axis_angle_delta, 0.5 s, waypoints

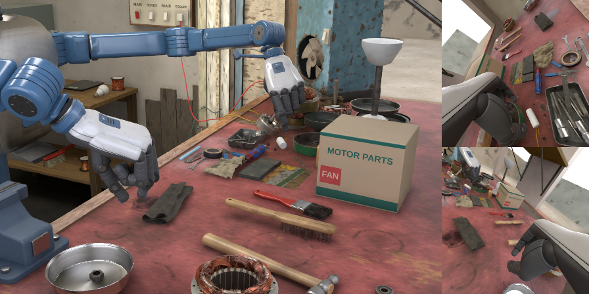R 772 -559 1022, 3 18 -98, 88 46 11, 3, tips 21 49 176, 22 85 178, 9 62 106, -14 58 93, -31 55 85. L 939 159 973, 17 15 -97, -38 92 7, 41, tips 21 -24 177, 21 -110 178, 9 -62 106, -14 -57 94, -30 -55 85. Camera 1200 -1400 1452, -27 90 -34, 96 28 0

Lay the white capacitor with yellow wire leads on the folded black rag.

right position: 0.0 -0.1 0.0; rotation: -0.36 0.09 0.93 0.1; thumb: 0.0 0.0 0.0; index: 0.0 0.1 0.0; middle: 0.0 0.0 0.0; little: 0.0 0.0 0.0
left position: 0.2 0.2 -0.3; rotation: 0.69 -0.66 0.30 0.4; gripper: 4.1; thumb: 0.0 0.0 0.0; index: 0.0 0.0 0.0; middle: 0.0 0.0 0.0; ring: 0.0 0.0 -0.1; little: 0.1 0.0 -0.1
